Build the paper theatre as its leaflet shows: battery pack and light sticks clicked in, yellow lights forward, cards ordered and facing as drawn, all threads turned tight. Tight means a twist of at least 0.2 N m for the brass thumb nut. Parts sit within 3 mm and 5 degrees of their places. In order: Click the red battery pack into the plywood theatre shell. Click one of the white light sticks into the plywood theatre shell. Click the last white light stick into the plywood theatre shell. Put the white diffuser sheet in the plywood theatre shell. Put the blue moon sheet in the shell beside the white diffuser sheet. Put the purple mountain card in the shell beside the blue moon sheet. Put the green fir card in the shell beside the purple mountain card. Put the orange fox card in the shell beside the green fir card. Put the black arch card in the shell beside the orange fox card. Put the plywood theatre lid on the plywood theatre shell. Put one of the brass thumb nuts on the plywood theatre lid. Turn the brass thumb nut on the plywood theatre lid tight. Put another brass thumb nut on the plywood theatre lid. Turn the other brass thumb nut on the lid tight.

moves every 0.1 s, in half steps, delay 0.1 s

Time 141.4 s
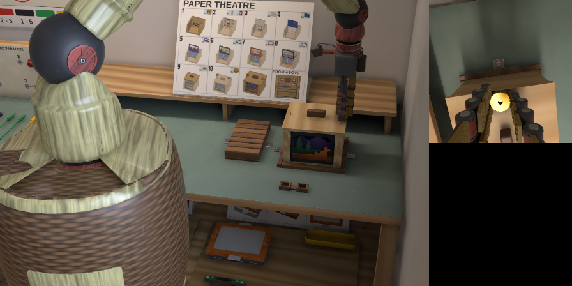C531 R576689596500600500462500408023e509555546

R498494500500538500500
R498494500500538500500
R498494500500540500500
R498494500500540500500
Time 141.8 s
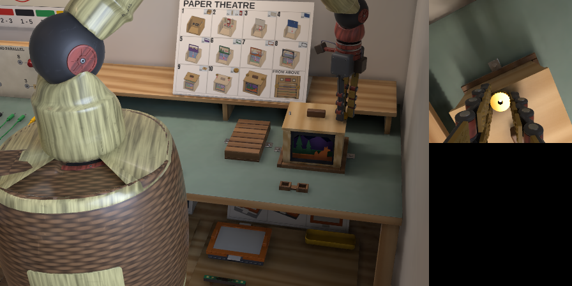C531 R576689596500600500437500422023e509555546

R498494500500538500500
R498494500500538500500
R498494500500538500500
R498494500500530498500
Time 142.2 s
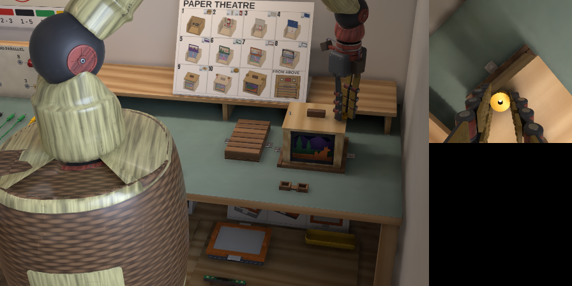C531 R576689596500600500420500441023e509555546

R498494500500520498500
R500494500502514500500
R500494500502514500500
R500494500500514500500
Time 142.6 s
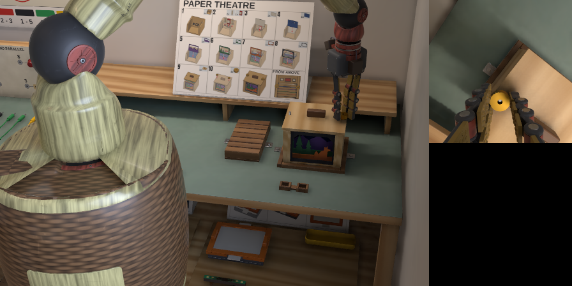C531 R576689596500600500409500458023e509555546

R500494500500514498500
R500494500502514498500
R500494500502514498500
R500494500500514500500
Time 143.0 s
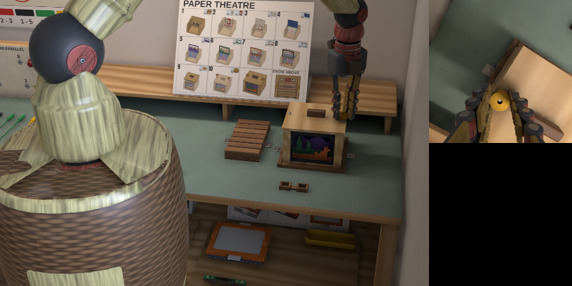C531 R576689596500600500406500466023e508555546

R500494500500514500500
R500494500500514500500
R500496498502516498500
R500496498502526498500
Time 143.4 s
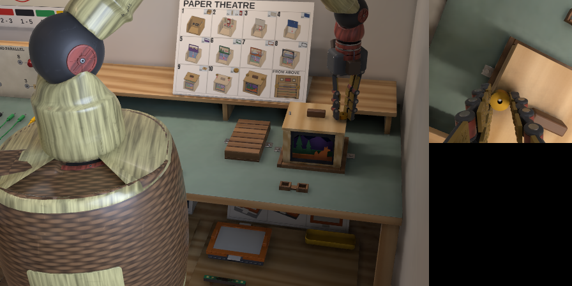C531 R576689597500600500403500475023e509555546

R500494498500534498500
R500494498500538500500
R500494498500540500500
R500496498500540500500
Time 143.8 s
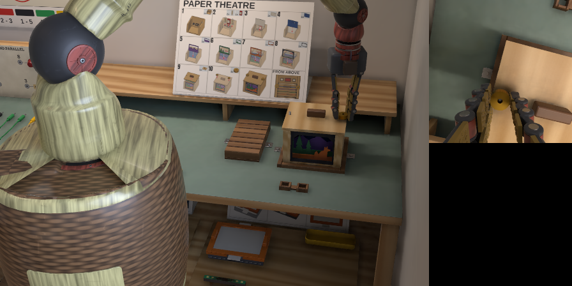C531 R576689597500600500400500499023e509555546

R498496496500540498500
R498496496500540498500
R498496498500500500500
hold
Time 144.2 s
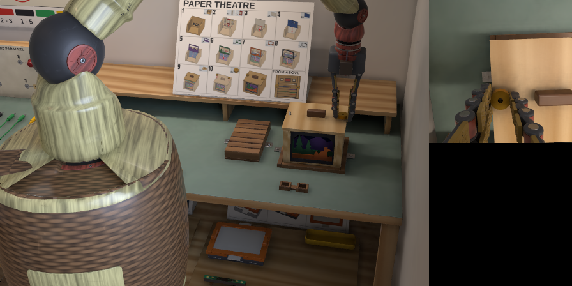C531 R576689597501600501404501527023e508555546

hold
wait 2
R498496498500498500517
hold
hold
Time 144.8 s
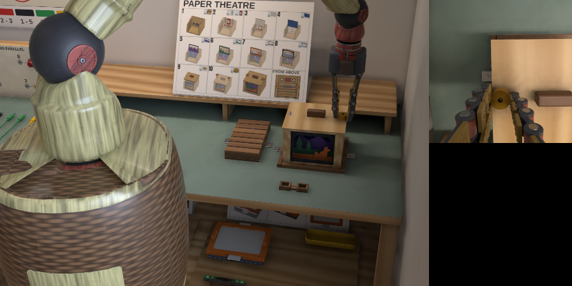C531 R576689597500600501402500522023e509555546

hold
R496496498
hold
hold
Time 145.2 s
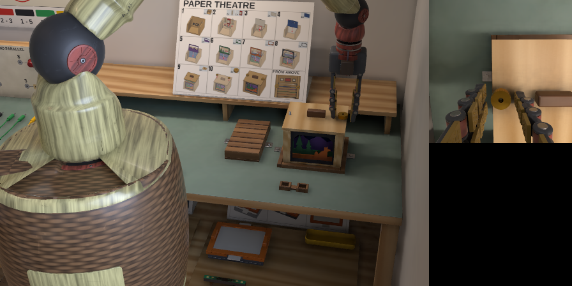C531 R576689597500600500402500521040e509555546

R496486498
R496474498500498500500
R486452495500488500500
R469434493500474500500
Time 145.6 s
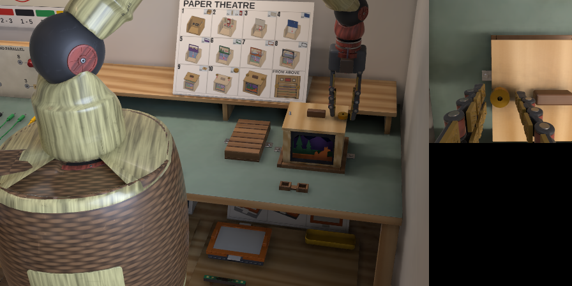C531 R576687597500600501402500520040e508553545

R445438491502454500500
R419466486502432500500
R403498485500418500500
R401518487500414500500
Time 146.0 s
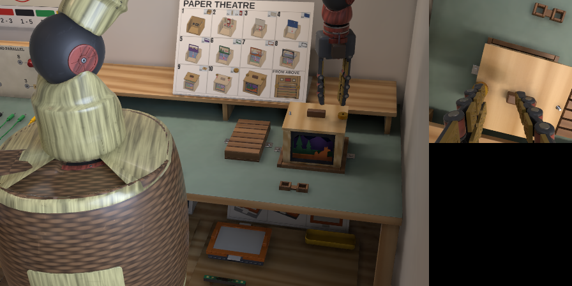C531 R567677596501600501400501494040e500540543

R403526487500414502500
R403528485500414502500
R403528483500414500500
R401528483500414500500
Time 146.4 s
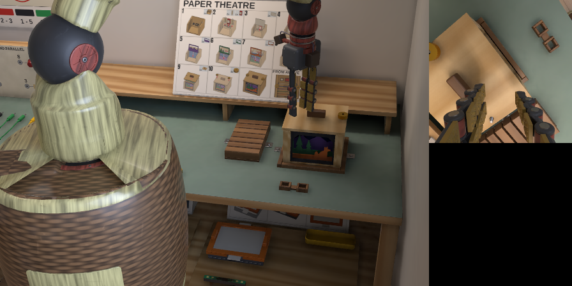C531 R544682593500600501430501429040e492534544

R401526485500414502500
R403526485500414502500
R403528485500414500500
R403528485500414500500
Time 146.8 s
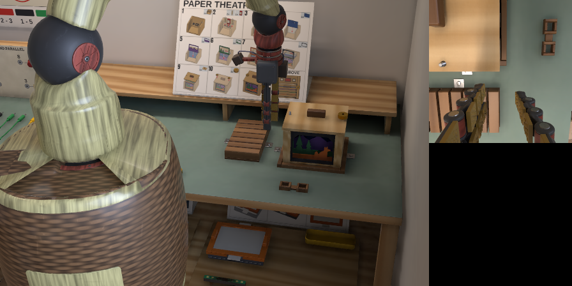C531 R522689589500600501487501401040e483531546

R401528485500414502500
R403528485500414502500
R403528483500414500500
R403528485502414500500
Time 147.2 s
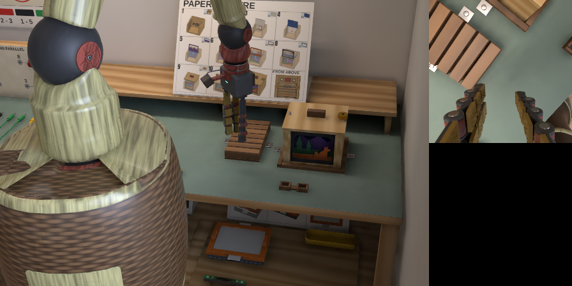C531 R504695587500600500543500410040e475532550

R403528485500414502500
R403528483500416502500
R407526485500418500500
R411524486500422500500
